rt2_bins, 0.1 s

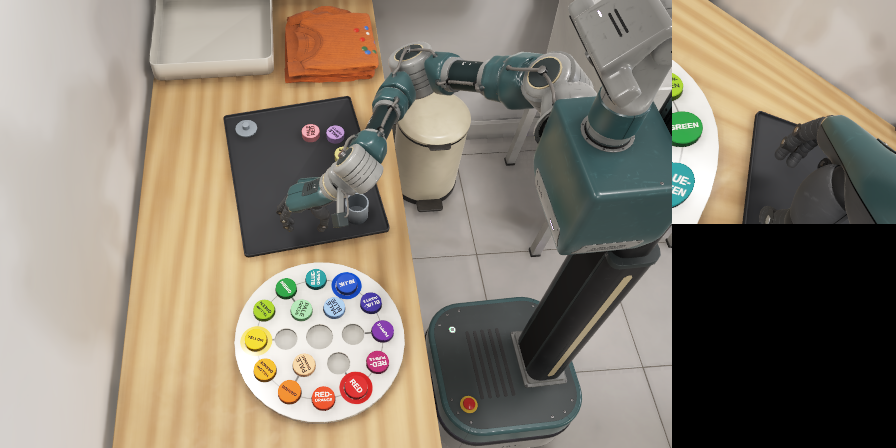R 525 -132 89, 1 0 -100, 97 -26 1, 49, tips 15 15 124, 24 78 125, 6 79 126, -10 40 66, -21 39 59. Base. Camera 532 599 1232, -5 -54 -84, -99 11 -1

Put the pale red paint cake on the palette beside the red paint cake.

0 126 109 128 128 127 120 126 128 128 128 128 128 128 128 128 128 128 128 128 128 128 128 128 128 128
